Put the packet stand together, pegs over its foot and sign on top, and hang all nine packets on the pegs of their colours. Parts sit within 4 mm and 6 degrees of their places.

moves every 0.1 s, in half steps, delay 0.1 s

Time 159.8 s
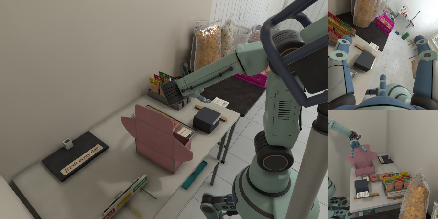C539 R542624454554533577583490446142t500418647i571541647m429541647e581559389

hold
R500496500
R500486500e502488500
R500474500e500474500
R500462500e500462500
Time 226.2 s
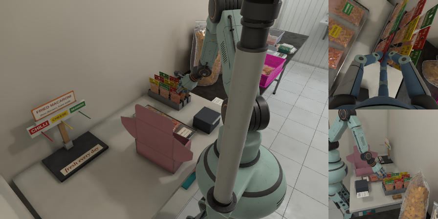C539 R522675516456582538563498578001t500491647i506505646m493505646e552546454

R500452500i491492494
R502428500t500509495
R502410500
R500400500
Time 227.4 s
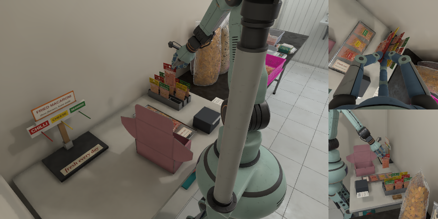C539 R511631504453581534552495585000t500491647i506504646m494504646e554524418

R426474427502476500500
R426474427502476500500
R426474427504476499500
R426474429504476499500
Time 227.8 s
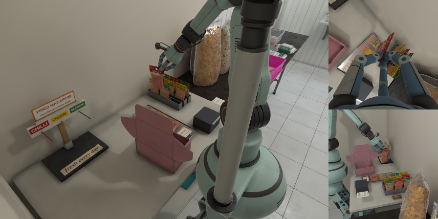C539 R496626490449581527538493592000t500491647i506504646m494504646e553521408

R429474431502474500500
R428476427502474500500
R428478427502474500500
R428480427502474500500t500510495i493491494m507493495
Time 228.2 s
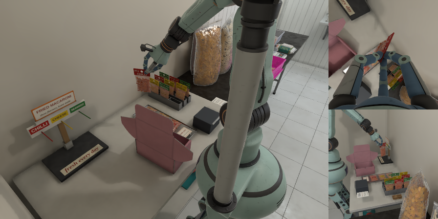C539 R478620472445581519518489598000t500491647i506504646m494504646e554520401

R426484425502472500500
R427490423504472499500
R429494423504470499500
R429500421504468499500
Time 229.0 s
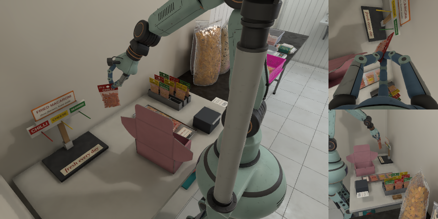C539 R447618437443582499475484595000t500491647i507504646m494504646e546521401

R436544427502470498500
R435550434502470498500
R434556436504470499500
R433560440504472499500
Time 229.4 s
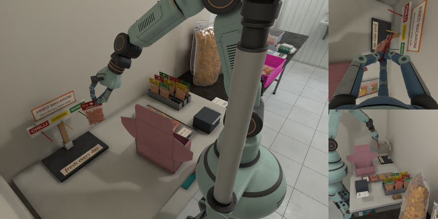C539 R433627421447584489453482587000t500491647i506504646m494504646e533525403

R432562447502472500500
R429564453502474500500t500511494i494491495m505493496
R426562458502476500500
R423560463502478500500
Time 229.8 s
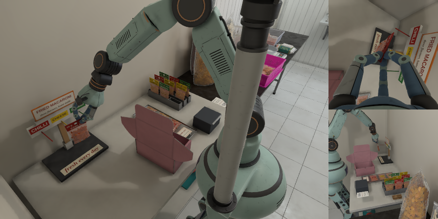C539 R418640409451585480436481574000t500491647i507504646m494504646e515534404

R424556468502480502500
R438544478502484502500
R456530486502490500500
R476516495
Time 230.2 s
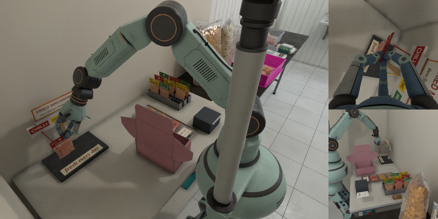C539 R402652401455586474425480563000t500491647i507504646m493504646e499547405

hold
R500498500500500502500
hold
R498500502
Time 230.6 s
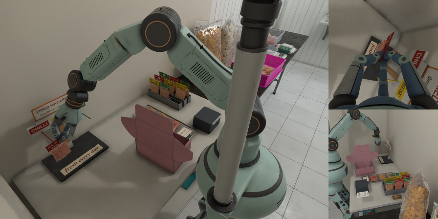C539 R399654401456586474424479562000t500491647i507504646m493504646e497549404

R489504506496498503500
R478506511495498505500
R471506518495500505500
R470504524
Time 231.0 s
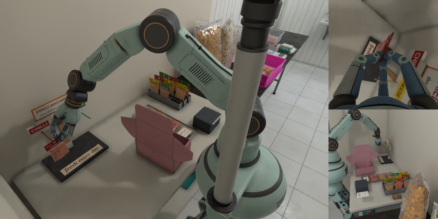C539 R397655402454585472424479561000t500491647i507504646m493504646e495551406

R467504529
R463504530
R465506528
R474508522
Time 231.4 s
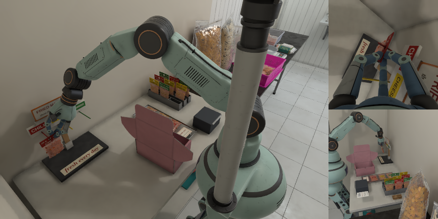C539 R389655408453584471424479562000t500491647i507504646m493504646e491558409

R486504511
hold
R500500500
Ri495491495m504493496
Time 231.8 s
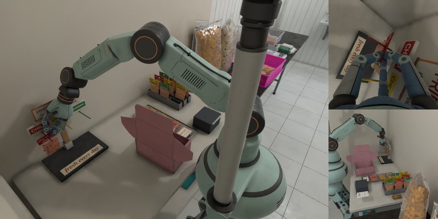C539 R386656411453584471424479562000t500491647i507504646m493504646e489561410

Rt500509495i496494496m503495497
Rt500503499i499498499m501498499
Rt500499500i501500500m499500500
Rt500497500i503501500m497501500
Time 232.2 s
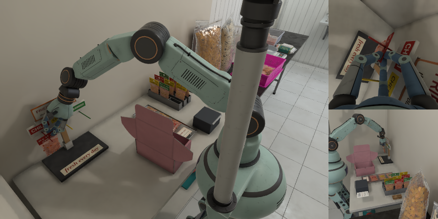C539 R386657411453584471424479562001t500491647i507504646m493504646e489561410

Rt500495500i505502500m496502500
Rt500490499i510505500m490505500
Ri509505500m492504500
Rt500496499i506503500
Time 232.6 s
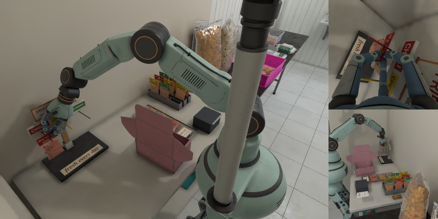C539 R386656411453584471424479562012t500485647i511507646m489507646e489561410

Ri502501500
Rt500501500
R502496502m500500501
R509480506
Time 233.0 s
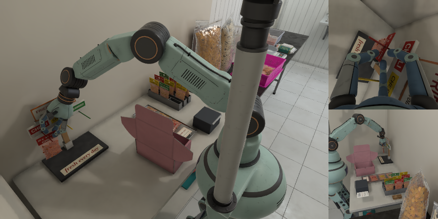C539 R386656411453584471424479562023t500481646i517510646m483509646e489561410

R518462511
R537446513
R557444519500504500500
R575458536498514500500
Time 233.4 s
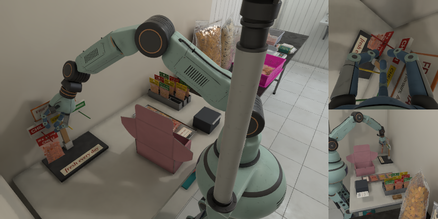C539 R390649412453583471424479562023t500481646i517510646m483509647e494555411

R584480552496522499500
R587494564496526499500
R585500568496528499500
R584502571496528499500
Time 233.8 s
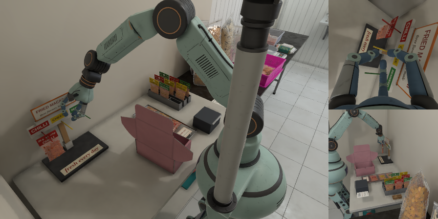C539 R408643423449583477435480573023t500481646i517510646m483509647e507542413

R582506573498528498500
R580508573498526498500
R578510574498524500500
R579512576496526501500
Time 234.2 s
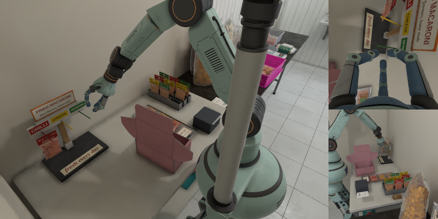C539 R426644439445582486451482585023t500481646i517510646m483509647e518536416

R577512576496526499500
R577514576498526498500
R574514575498526498500
R574514575498524500500
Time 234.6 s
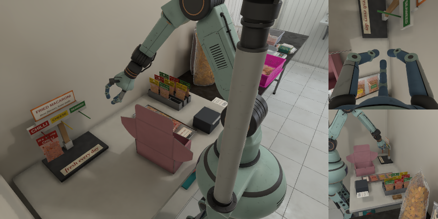C539 R443647456442581495469484594023t500481646i517510646m483509647e526533421

R574516575498524500500
R577516576496526499500
R574514575496526499500
R575516577498526500500
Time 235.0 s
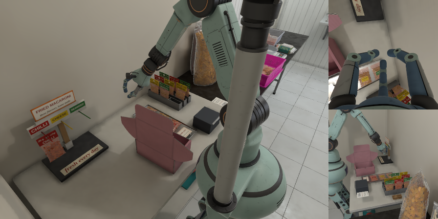C539 R460650473442581503488487598023t500481646i517510646m483509647e532533427

R575516577498526500500
R574514575498526498500
R574514575498526498500
R576514574498526500500
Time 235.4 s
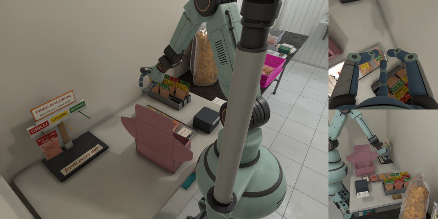C539 R477653490443581513507490599023t500481646i517510646m483509647e537534433

R577514576498526500500
R574514575498524500500
R576514574498526500500
R576512574498526500500
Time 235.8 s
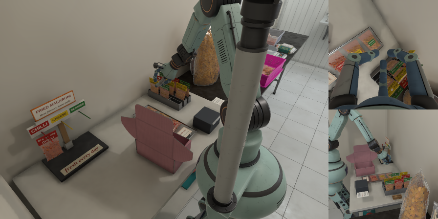C539 R493656507446581521526492596023t500481646i517510646m483509647e543537441

R576512574498526500500
R576514572498526500500
R576512574498526500500
R574512575496526501500
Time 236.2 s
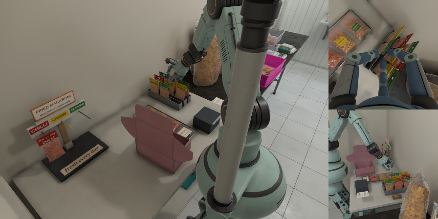C539 R511659523450581530544494589023t500481646i517510646m483509647e550542449

R571512569498526500500
R556510556500520500500
R539506539500514500500
R520504518500508498500
